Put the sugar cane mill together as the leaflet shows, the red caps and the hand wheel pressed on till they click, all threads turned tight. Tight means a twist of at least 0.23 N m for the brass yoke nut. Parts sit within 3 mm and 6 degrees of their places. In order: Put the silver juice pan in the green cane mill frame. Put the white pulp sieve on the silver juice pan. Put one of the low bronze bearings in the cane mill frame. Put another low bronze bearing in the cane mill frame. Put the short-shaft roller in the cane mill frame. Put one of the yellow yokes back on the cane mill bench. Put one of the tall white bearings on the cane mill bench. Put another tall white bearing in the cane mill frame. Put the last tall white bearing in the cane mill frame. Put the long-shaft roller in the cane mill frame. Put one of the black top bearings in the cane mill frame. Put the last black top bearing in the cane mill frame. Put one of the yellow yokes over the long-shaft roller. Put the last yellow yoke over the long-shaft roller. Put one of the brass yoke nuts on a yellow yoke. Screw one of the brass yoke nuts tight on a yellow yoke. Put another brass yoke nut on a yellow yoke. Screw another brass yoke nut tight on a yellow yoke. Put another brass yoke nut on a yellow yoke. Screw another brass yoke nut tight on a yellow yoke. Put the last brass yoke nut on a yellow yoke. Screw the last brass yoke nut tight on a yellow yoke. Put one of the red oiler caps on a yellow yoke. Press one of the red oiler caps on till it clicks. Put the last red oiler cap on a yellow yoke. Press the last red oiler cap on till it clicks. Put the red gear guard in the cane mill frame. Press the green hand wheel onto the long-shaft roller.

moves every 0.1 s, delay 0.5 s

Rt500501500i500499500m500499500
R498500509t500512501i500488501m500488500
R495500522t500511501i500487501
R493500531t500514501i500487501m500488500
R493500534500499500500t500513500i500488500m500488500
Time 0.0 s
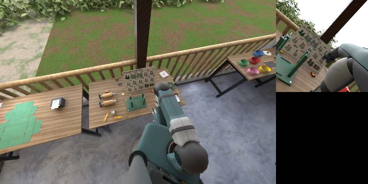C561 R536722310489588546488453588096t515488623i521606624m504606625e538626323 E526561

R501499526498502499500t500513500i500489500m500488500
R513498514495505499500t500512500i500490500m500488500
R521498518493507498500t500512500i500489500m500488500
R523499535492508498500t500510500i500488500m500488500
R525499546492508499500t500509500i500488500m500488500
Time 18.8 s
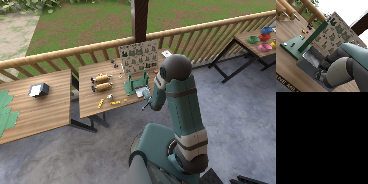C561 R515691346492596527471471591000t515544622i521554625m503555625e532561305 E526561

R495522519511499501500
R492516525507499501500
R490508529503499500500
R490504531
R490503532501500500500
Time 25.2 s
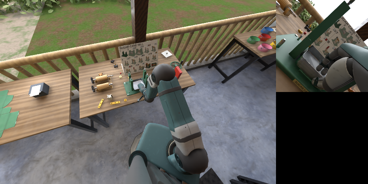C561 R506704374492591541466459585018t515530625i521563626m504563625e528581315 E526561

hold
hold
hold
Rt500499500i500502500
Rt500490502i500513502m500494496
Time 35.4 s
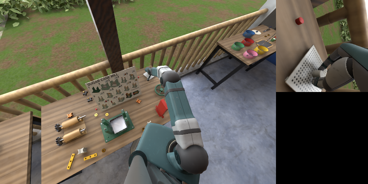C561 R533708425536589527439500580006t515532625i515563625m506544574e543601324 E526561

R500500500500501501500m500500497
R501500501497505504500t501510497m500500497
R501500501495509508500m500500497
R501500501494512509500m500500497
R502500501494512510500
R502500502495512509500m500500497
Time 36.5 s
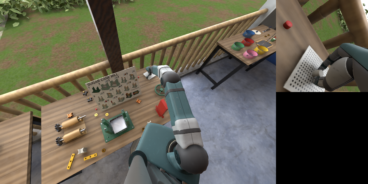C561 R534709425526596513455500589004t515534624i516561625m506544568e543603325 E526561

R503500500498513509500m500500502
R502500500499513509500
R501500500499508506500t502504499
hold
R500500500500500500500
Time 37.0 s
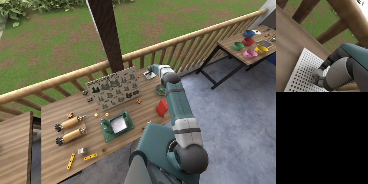C561 R534709426510599502478500598004t514533624i516561625m506544564e545605325 E526561

hold
Ri500496499m500500501
Rt501505499i500495499
R500498500
R500489500m500500499
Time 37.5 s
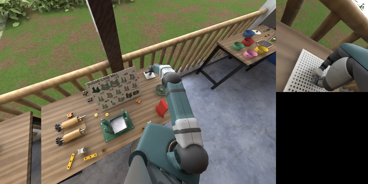C561 R534709425500600500492500600004t515534624i516562625m506544566e546605325 E526561

R500479498
R501470492i501494499
R501465485
R501462477t501506498
R501461471t501507498i501492498m500501499
R502460468t500508497i501491497
R502460467t500509497i501490496m500501498
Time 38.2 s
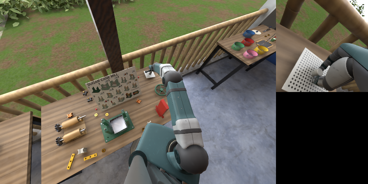C561 R534704425500600500492500600004t516534624i515562625m507544566e546601324 E526561

R502460467t500510497i502489496
R502460467t501512496i502488496
R502461467
R502461468
R502462469
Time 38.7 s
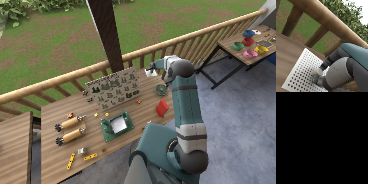C561 R535684413500600501492499600003t516534624i515561625m507544564e546575317 E526561

R501465471
R501473477
R501481485
R501491493
R500497498t499507498i501492498
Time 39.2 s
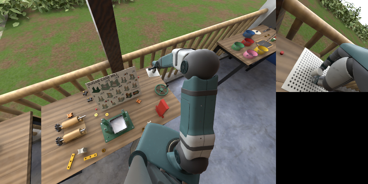C561 R536663395500600501492499600003t516535624i516561625m507545563e547552300 E526561

Rt499504499i501495499
Rm500500501
R499500500 B499500499
Rm500500502 B495500497
B487500494
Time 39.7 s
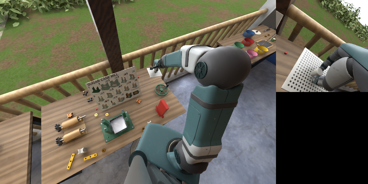C561 R537651385500600500492500600003t516535624i516561625m507545563e548542288 E526561

B478500490
B469500486
B460501482
B452501478
R501499499 B446501476
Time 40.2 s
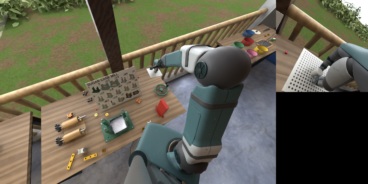C561 R536651384500600500492500600004t515534624i516561625m507545564e548542287 E526561

B440501474
B435502470
B433502468
B431502468
B430502468
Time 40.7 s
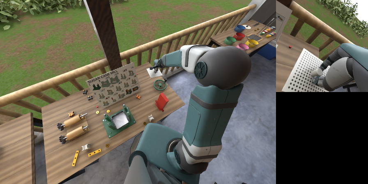C561 R536651384500600500492500600004t515534624i516561625m507545565e548542288 E526561

B430502468
B433502469
B436502470
B440502472
B446501476
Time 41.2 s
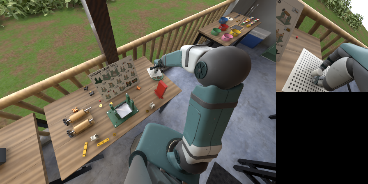C561 R537651384500600500492500600004t515534624i516561625m507545565e548542288 E526561

B453501479
R500500501 B460501481
R500500501 B468501485
B477500490
B487500495
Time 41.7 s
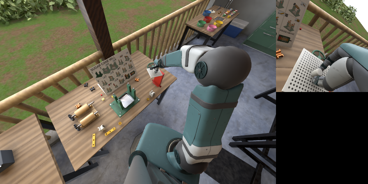C561 R537651385500600500492500600004t515534624i516561625m507545565e548542288 E526561

hold
hold
hold
hold
hold
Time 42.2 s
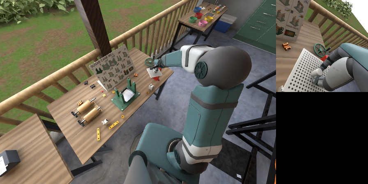C561 R536650385500600500492500600004t515534624i516561625m507545565e548542288 E526561

hold
R497506492500499500500
R493512482500498500500
R489519472500496499500t501504499
R486524466501495499500
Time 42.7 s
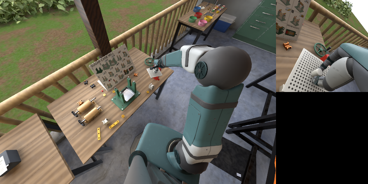C561 R536650384500600500492500600004t515534624i516561625m507545565e548542288 E526561

R483527463501495500500
R481528463500494500500
R477528464500492499500
R474528467501491499500
R469527470501489499500
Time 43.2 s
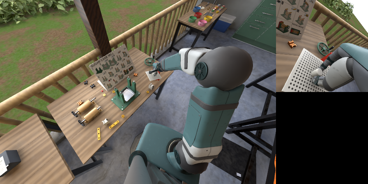C561 R534655378501600500489500599004t515534624i516561625m507545565e547541287 E526561

R465525473501488499500
R462524475501487499500
R461524476502487499500
R462522477502487499500t500506499i500493498
R465520477501488499500t500507498i501492497m500500499
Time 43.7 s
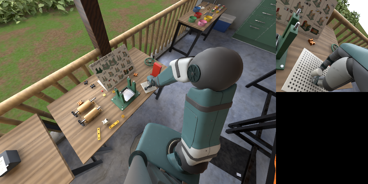C561 R523670359502600502476498597004t516534624i516561625m507545565e542542287 E526561

R473515481501491500500t500509498i501491497
R482510486501494500500t501510497i502490497m500500498
R490505492t500509497i501491497
R496502497500499500500t500504499i500495499
R498500499m500500501
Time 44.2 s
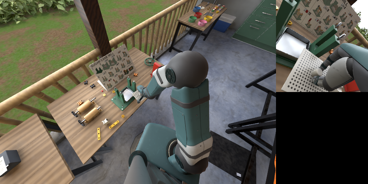C561 R504683346504600506454497589004t516534624i516561625m507545565e530548292 E526561

Ri501495499
Rt500505499
hold
R496503503500499500500
R489509509499498499500
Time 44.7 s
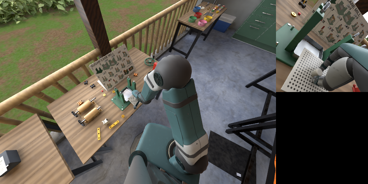C561 R496689340504600507445496584003t516534624i516560625m507545563e524552293 E526561

R482512516498497498500
R477509522
R474506524499498500500t501507498i501493498
R473504524t501508497i501492497
R473503524500499501500t501509497i501491497m500500499
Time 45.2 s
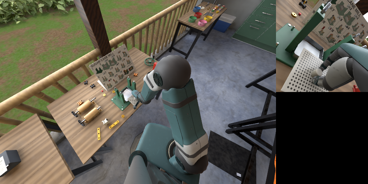C561 R495689340504600508445496583004t516533625i516561625m507545564e523553294 E526561

R474503524500500502500t500510497i501490497
R479507519t501511497i502489496
R487513511t501512497i502488496
R494517505
R498518501t500508498i501492498
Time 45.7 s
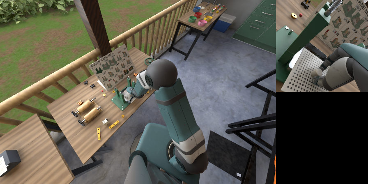C561 R483694351505600505441499581004t516534624i516561625m507545564e518560298 E526561

R500516500t500505499i501495499
R500512500m500500501
R500507500
hold
Rt500506498m500500501
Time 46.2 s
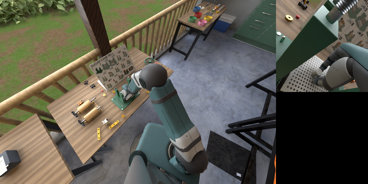C561 R474699360504600504441499581003t516534624i516560625m507545563e514568302 E526561

Rt500507498i501493498
Rt501509497i501491497m500500499
R501500499t501510497i502489496
R502499499t501511496i502488496
R503498500t501510497i502490497
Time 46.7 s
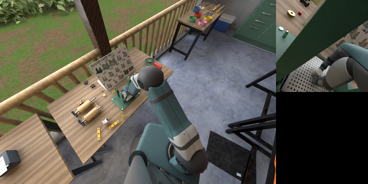C561 R474705360503600505441498581004t516534625i516561625m507545564e512573304 E526561

R504498501501499499500t500506498i500494498
R504498501t500504499i500495499
R502499500500500500500m500500501
Rt500505499
Rm500500502
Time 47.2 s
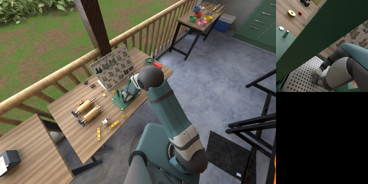C561 R474704360504600505441498581003t516534624i516560625m507545563e512573304 E526561

hold
R499500500
R497500500
R496500500
R497502500
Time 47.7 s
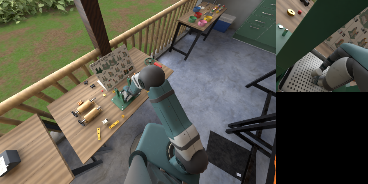C561 R475704360504600505441498581004t516534624i515560625m507545564e513572304 E526561

hold
R500501500
Ri501495498
Rt500506498i501494498
Rt500507498i501493498m500500499
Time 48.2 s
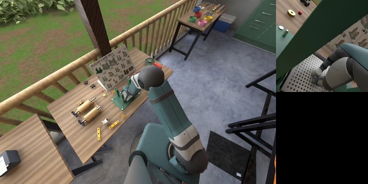C561 R474704360504600505441498580004t516534624i515560625m507545565e513572304 E526561

Rt500504499i500496499
Rt500499500i500500501m500500501
Rt500497500i500502500m500500501
Rt500495500i500504500
Rt500489500i500510499m500500502
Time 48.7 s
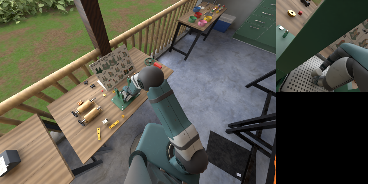C561 R474705360504600505440498580003t516534624i516560625m507545565e512573304 E526561

Rt500488500
Rt500489500m500498505
Rt500492500i500502500m499499507
R500495500
R500485500
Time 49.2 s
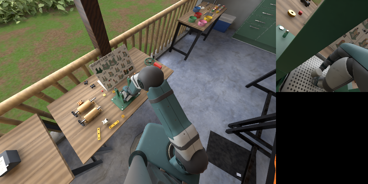C561 R474705360504600505441498580007t515531624i516563625m507545565e512573304 E526561

R505477496t500502500
R513476488500501500500t500504500m500500501
R522478480500502500500
R530478473500503500500t500503500
R534476470499505501500
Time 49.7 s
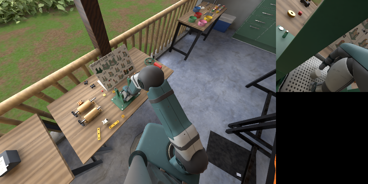C561 R474704360504600505440498580023t515519624i515571625m506543573e512572304 E526561

R535472470498507502500
R534468473498509503500
R532465477498511505500
R527467488497514506500
R521473505497516507500
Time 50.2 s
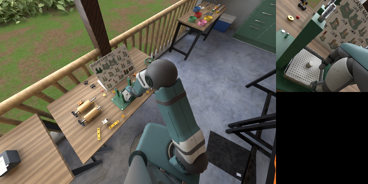C561 R485691350504600505443498582020t515522624i516571625m506543574e518559297 E526561

R515482523497517508500
R509491538497517508500
R506497547497516508500
R505499551498516509500
R507500552499516509500
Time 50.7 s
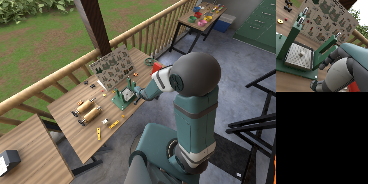C561 R500674340495600502462496592019t515523624i516571625m506543574e531542284 E526561

R508502553499516509500
R507506553499514508500
R504511552500511506500
R500517551500508505500
R497523549500506503500
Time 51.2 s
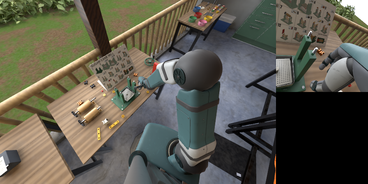C561 R503670361479598501492498600019t515523624i516571625m506543574e535544288 E526561

R494527546501503502500
R490529543
R488530541
R488530539
R490526533
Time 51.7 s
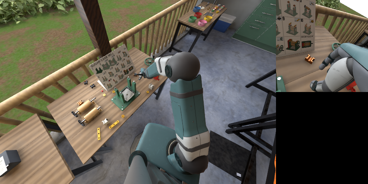C561 R504675389468595504514501599019t515523624i516571625m506543574e535557302 E526561

R493519525
R495511515
hold
hold
hold
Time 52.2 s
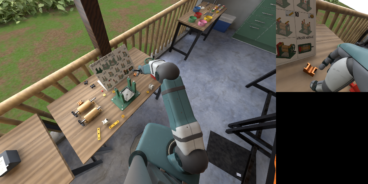C561 R498691411467594505516501599019t515523624i516571625m506543574e532580316 E526561

R500500500500500500500
hold
hold
R499507505t500495500i500504500
R498515511500501501500
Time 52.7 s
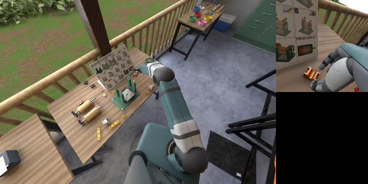C561 R497695417467594505515500599019t515523624i516571625m506543574e531590320 E526561

R497523516500502502500
R496526517501502502500
R497525513
R499521508501501501500
R500518504
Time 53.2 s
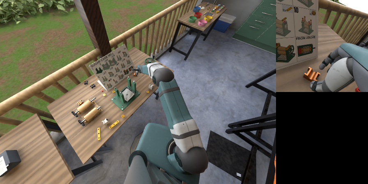C561 R496696418467594505515500599020t515522624i516572625m506543574e531592320 E526561

R500515502
R500509500
hold
hold
R501500500
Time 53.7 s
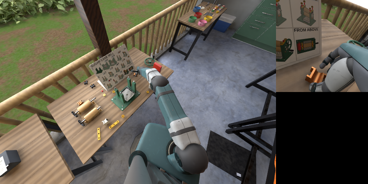C561 R495709425465593506518500598026t515518624i516575625m506543574e530610323 E526561

Rt500505500i500496500
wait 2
Rt499504500i499496500
hold
Rt499503500i499496500
Rt499503500i500496500
